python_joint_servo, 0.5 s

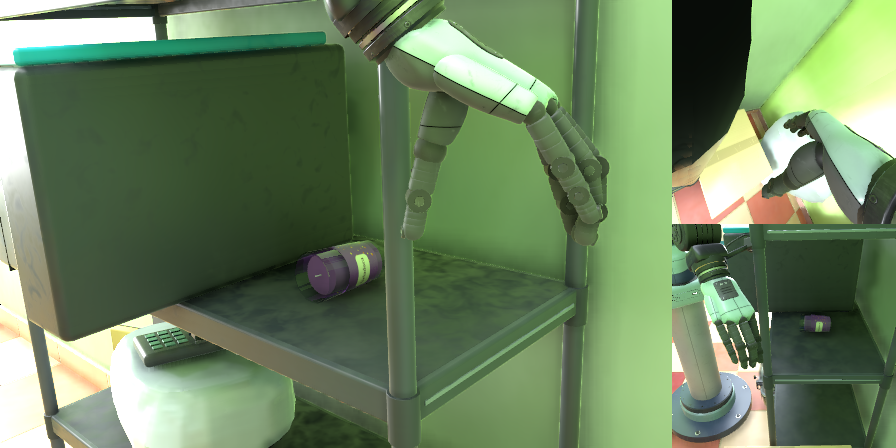R joints 19 40 21 85 -23 22 10, 685 -32 186, 0 0 -100, 100 2 0, 96, tips 15 -7 124, 21 103 125, 4 105 126, -12 103 122, -28 102 103. Camera 659 -498 316, -17 95 -27, 99 16 -5
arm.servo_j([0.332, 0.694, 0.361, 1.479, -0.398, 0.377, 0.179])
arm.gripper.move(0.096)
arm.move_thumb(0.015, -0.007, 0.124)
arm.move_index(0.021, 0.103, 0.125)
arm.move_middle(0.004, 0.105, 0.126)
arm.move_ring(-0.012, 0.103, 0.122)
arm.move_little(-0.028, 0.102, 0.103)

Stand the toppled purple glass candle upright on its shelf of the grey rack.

arm.servo_j([0.668, 0.709, 0.698, 1.594, -0.362, 0.424, -0.277])
arm.gripper.move(0.095)
arm.move_thumb(0.015, -0.008, 0.124)
arm.move_index(0.021, 0.102, 0.126)
arm.move_middle(0.004, 0.102, 0.125)
arm.move_ring(-0.013, 0.103, 0.122)
arm.move_little(-0.028, 0.101, 0.104)
